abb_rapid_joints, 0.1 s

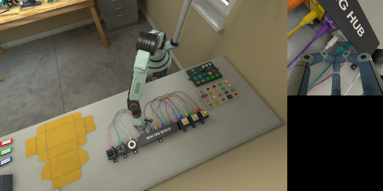R joints 41 39 100 67 25 -29, 494 -346 37, 50 -1 -87, 28 -94 17, 0, tips 0 -8 134, 6 3 131, -6 7 135. Torso joints 282. Base. Camera 706 -377 1019, -42 13 -90, 38 93 -4
MoveAbsJ [41.1,39.5,99.7,66.7,25.2,-28.6], vmax, fine, tool0;
g_MoveTo 0.0;
Set_thumb [0.0,-7.6,133.7];
Set_index [6.1,3.4,130.9];
Set_middle [-5.7,7.3,135.0];
Set_torso [281.9];
Set_base [0.0,0.0,0.0];

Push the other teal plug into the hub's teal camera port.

MoveAbsJ [40.6,39.9,98.5,65.6,25.2,-26.8], vmax, fine, tool0;
g_MoveTo 8.1;
Set_thumb [0.0,9.4,120.7];
Set_index [-9.9,-5.6,115.9];
Set_middle [15.3,-8.7,113.0];
Set_base [0.2,0.0,0.0];
